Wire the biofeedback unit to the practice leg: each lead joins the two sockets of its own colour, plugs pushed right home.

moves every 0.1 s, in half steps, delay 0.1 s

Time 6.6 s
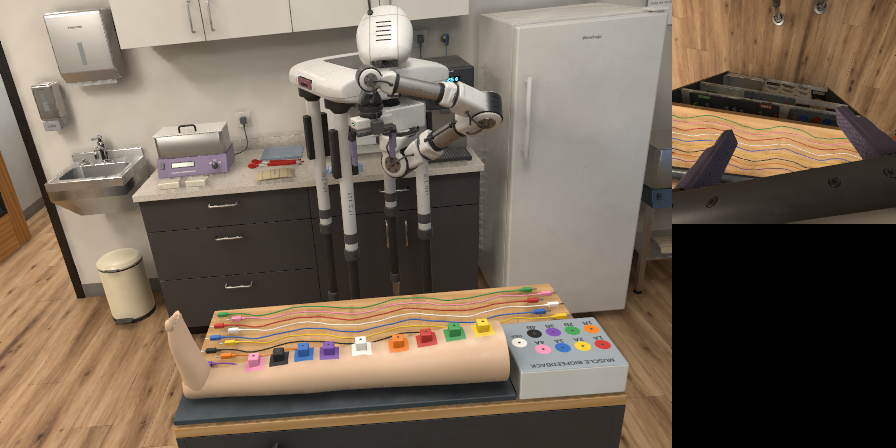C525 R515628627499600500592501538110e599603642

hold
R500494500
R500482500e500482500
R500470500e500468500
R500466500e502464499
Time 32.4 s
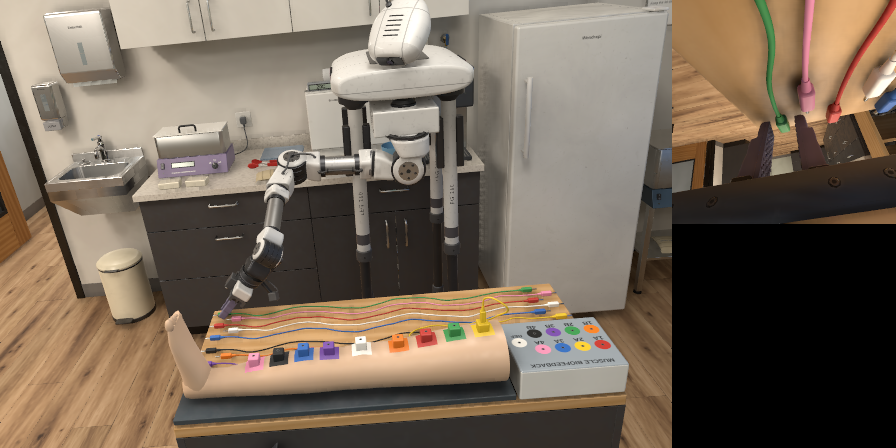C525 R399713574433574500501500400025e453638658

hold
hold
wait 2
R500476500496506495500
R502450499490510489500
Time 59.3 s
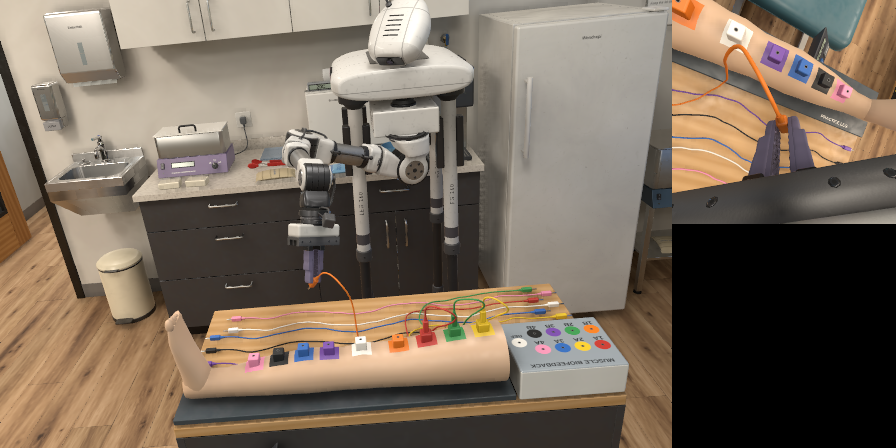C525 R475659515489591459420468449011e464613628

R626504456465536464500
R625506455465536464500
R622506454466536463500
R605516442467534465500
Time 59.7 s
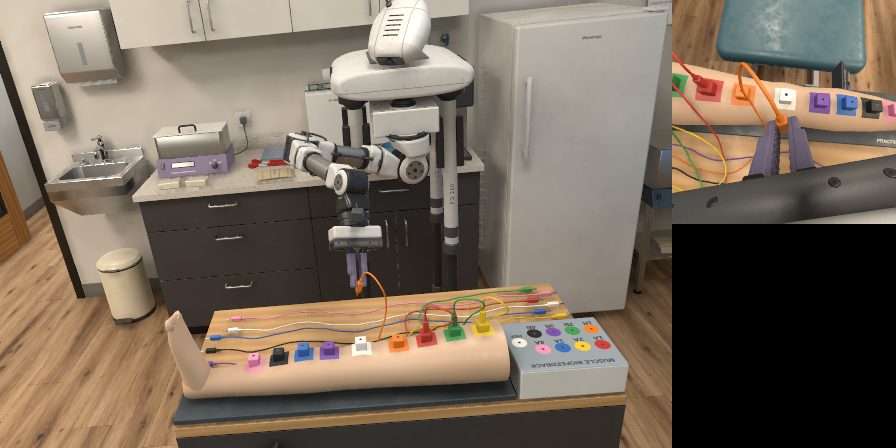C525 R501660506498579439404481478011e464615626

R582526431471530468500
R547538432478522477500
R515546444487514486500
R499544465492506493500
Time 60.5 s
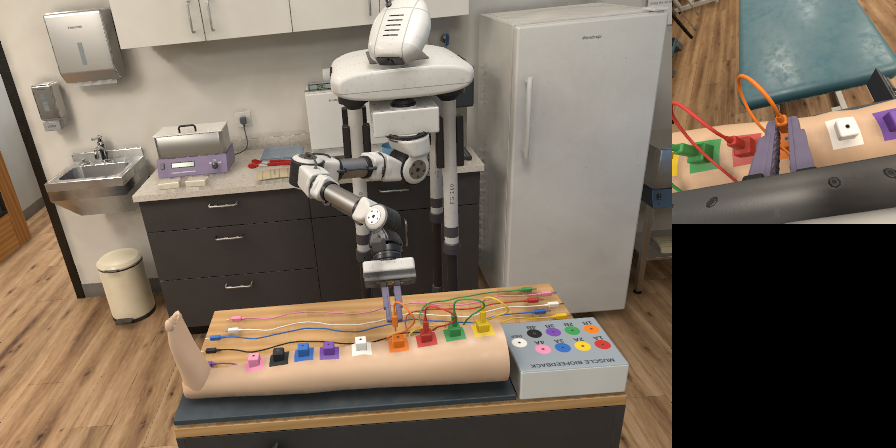C525 R515672490500565424400500499011e468627612

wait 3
R504506503
R507514505497500499500
R506520504
R503520501
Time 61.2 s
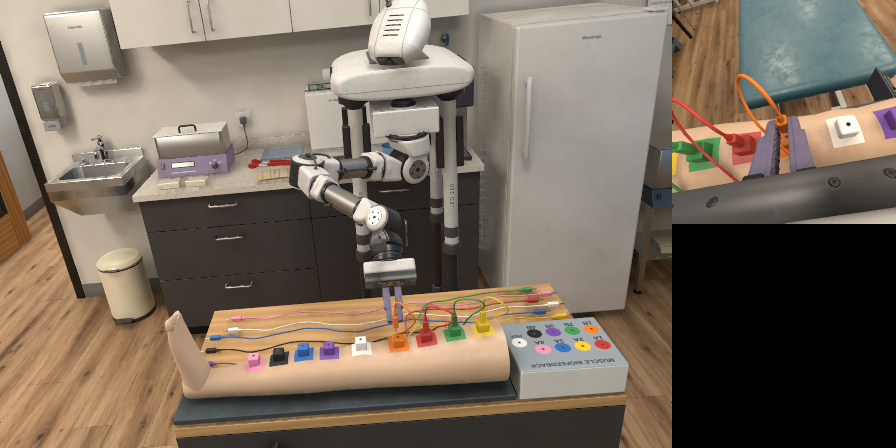C525 R515673490500565424400499499011e467628612

R502522499502500499500
R502522499
R500516500
hold
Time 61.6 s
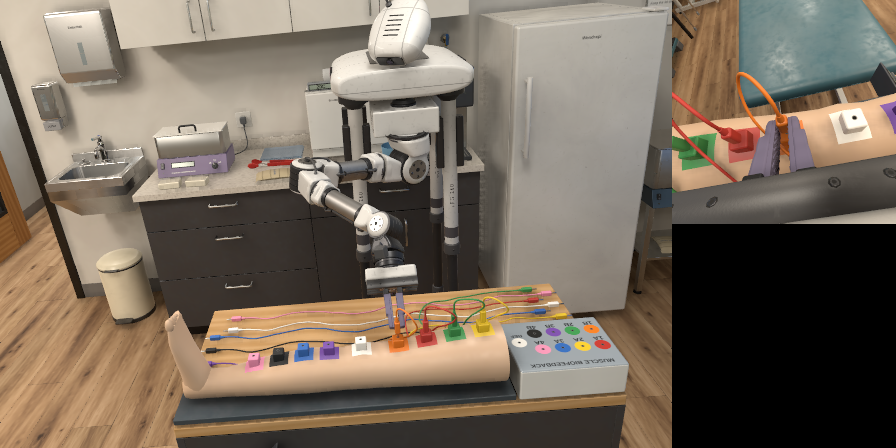C525 R516677490501564423400500499011e467630611

hold
hold
R499516498503500501500
R498530496505500502500
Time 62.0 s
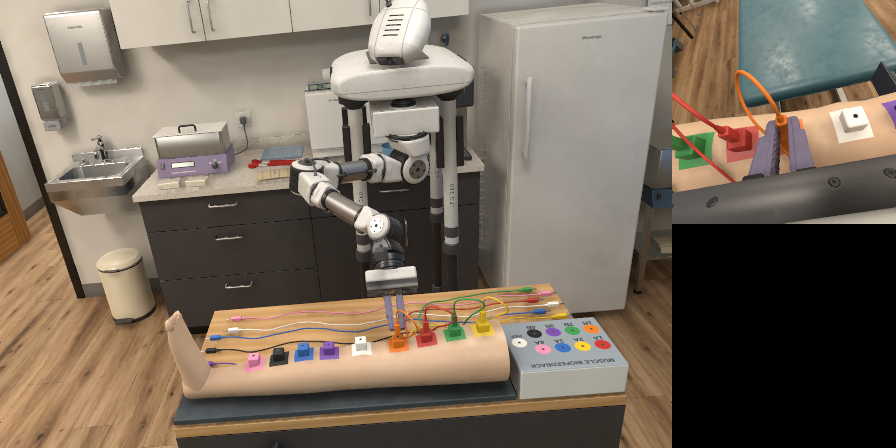C525 R516678491501564423400500499011e467631612

R500540496507500501500
R499544494
R499540494
R497538495
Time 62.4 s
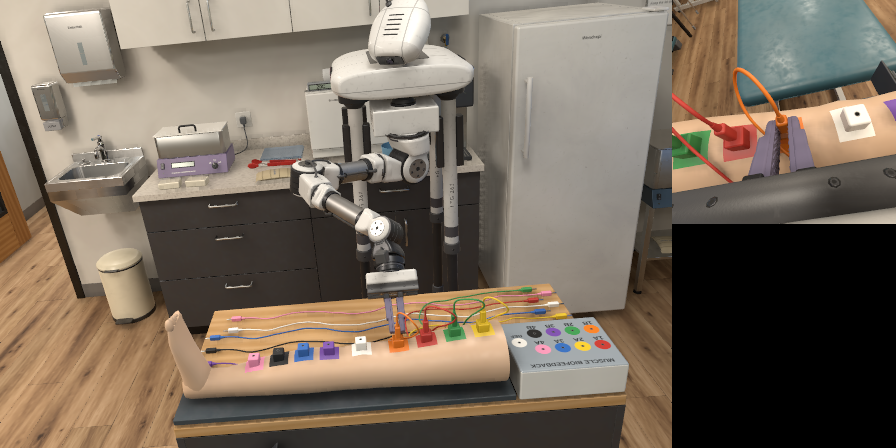C525 R516680491500564423400499499011e467632611

R498524496506502499500
R497508499504502498500
R498500501501500497500
R498494501499500498500
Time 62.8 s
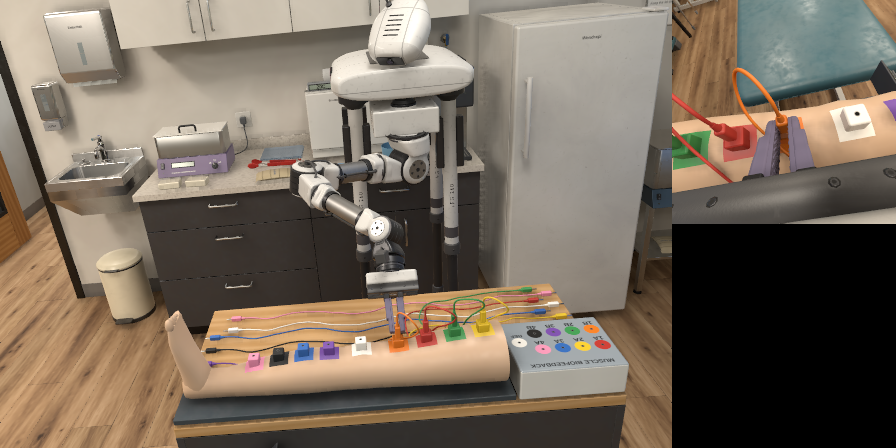C525 R516680491500564423400500499011e467632611

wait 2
R498498501
R498504501
hold
R498504501500500500514
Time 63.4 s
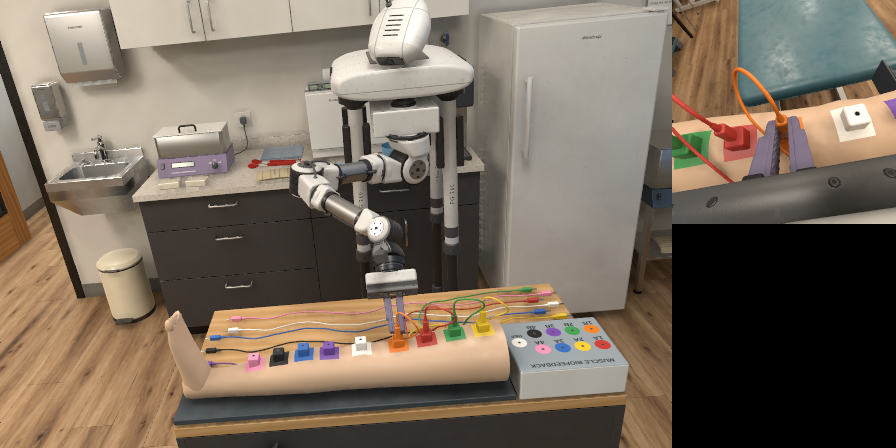C525 R516680491501564423400500499011e467633612

hold
R498500501
hold
hold
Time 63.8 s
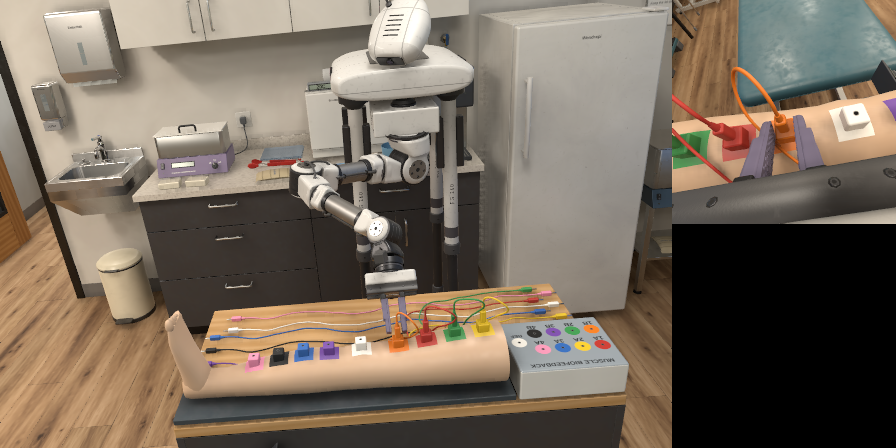C525 R516680491501564423400500499025e466633612

hold
R501498502
R501486515
R499470534501500502500
R494452556502498504500e484454545
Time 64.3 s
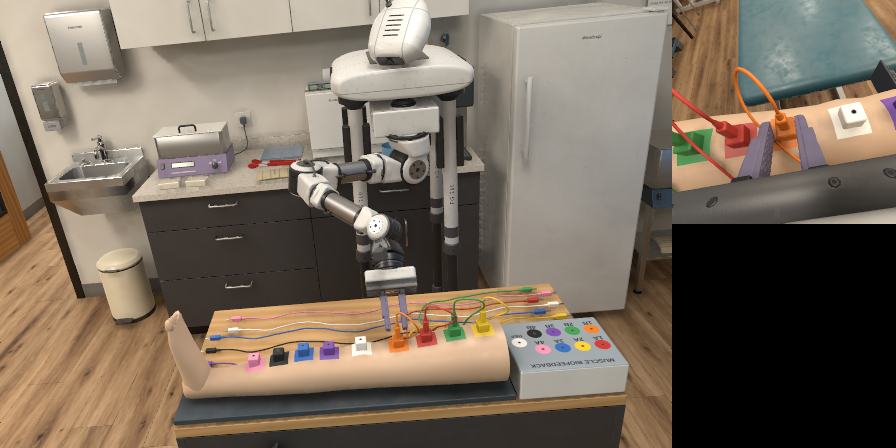C525 R516678493501564423400500499025e466632613

R486444576505496506500
R471448595513488514500
R453460603521480521500
R430476599529472528500e480464590
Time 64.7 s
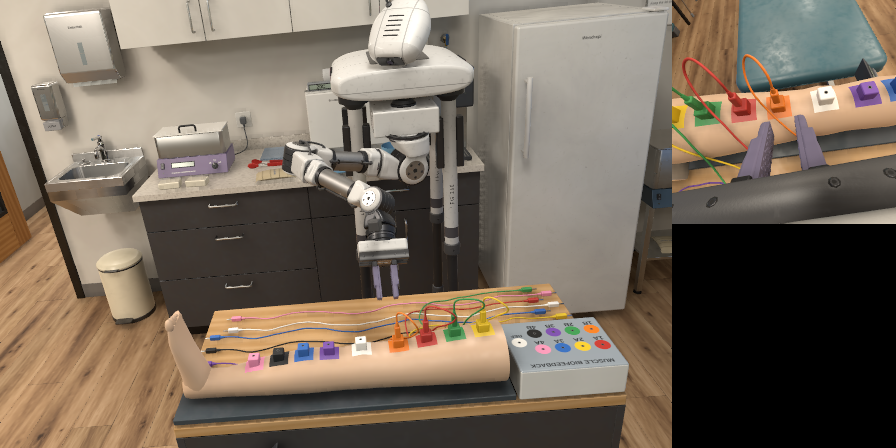C525 R512667509500569427400493494025e462621625

R412492590534466533500e481490576
R398510574537462535500e488496557
R389520561538462537500
R383528548539462539500
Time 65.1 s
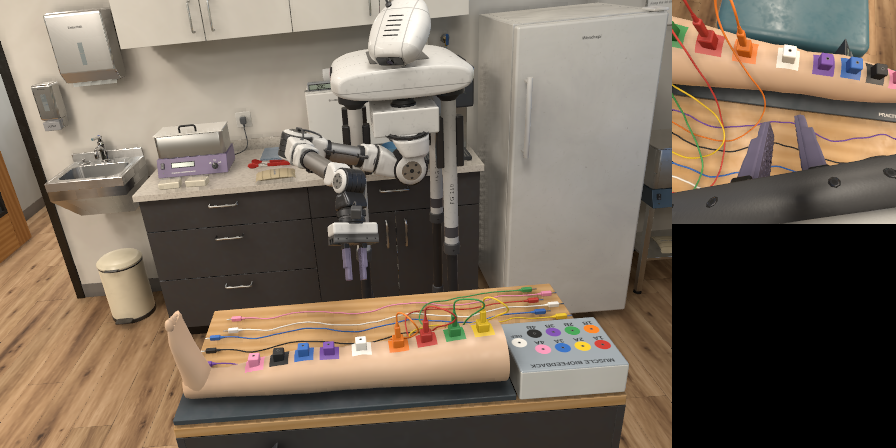C525 R493666526497584445409475467025e459616641

R382534540539462539500
R382536536539462539500
R381536534537462540500e498510487
R382534536538462541500e496520487
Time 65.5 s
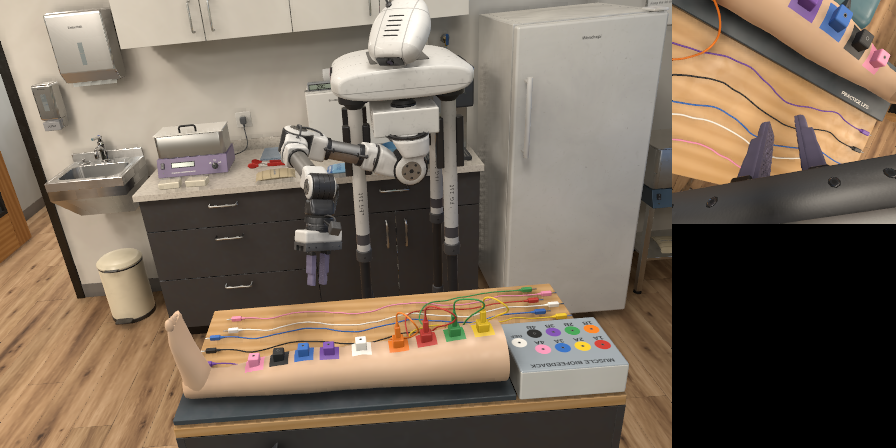C525 R469673535484593468430466437025e460614643

R382536536538462541500
R381536534537462540500
R381536534537462540500
R385536534537464540500
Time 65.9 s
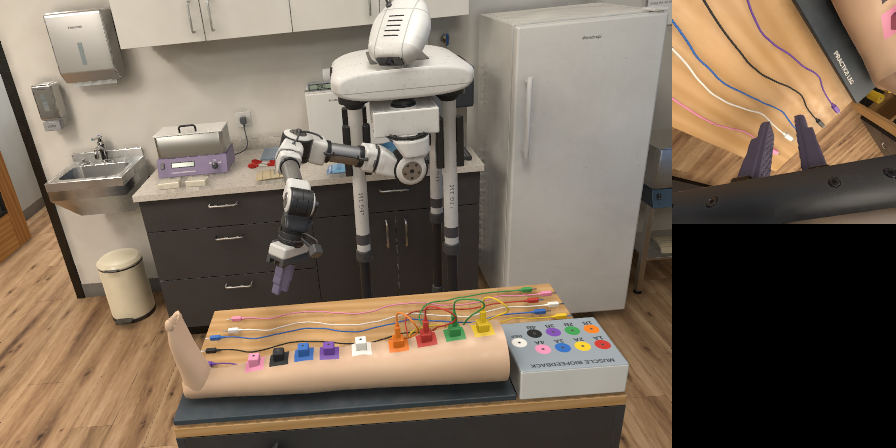C525 R444680542464592486459471413025e459617641

R391536531535466536500
R405538529529470532500
R418544524525474528500
R433556522520478523500
